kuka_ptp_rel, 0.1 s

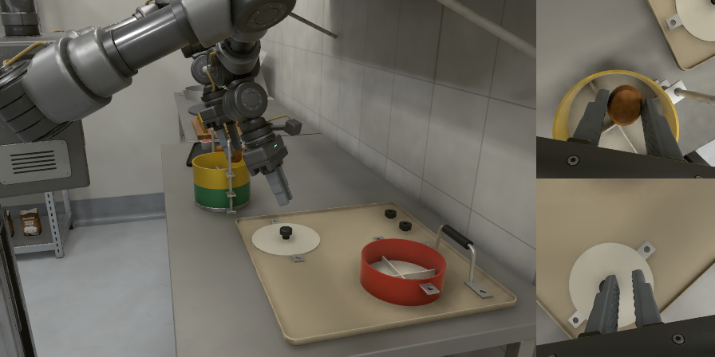R joints 120 23 -127 126 -72 -7 48, 496 -265 124, 30 -26 -92, -66 -75 -1, 16. L joints 111 13 -105 116 -60 -2 -34, 482 18 148, 23 -25 -94, -75 -66 0, 35. Torso joints 726. Base. Camera 133 -1055 484, 36 87 -35, 92 -38 0

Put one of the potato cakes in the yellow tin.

L: PTP_REL {A1 -0.74, A2 0.11, A3 -0.28, A4 0.38, A5 0.35, A6 -1.34, A7 -0.02}
L: GRIP(34.3)
